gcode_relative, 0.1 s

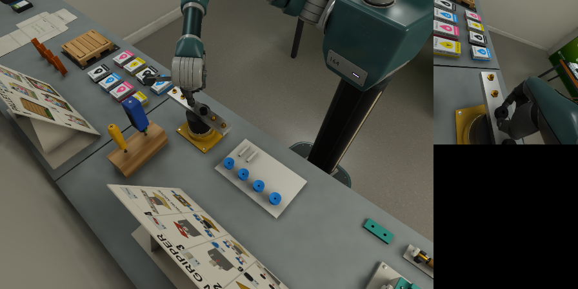R 492 -233 150, 1 0 -100, -48 -87 -1, 9, tips 13 30 124, 15 63 126, 7 45 62, -10 42 56, -22 41 51. Base. Camera 731 334 765, -28 -50 -82, -83 56 -6

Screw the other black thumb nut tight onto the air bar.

G91 G1 X0.0 Y0.0 Z0.0 A0.1 B0.2 C-11.8 S0.0
